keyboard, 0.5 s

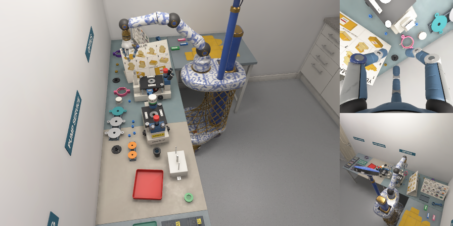R -297 954 1405, 1 100 0, -89 0 -46, 46, tips 0 -31 146, 27 16 147, -27 16 146. Base. Camera 2093, 0 75 66, 100 0 0

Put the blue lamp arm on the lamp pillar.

B -44 0 0.6
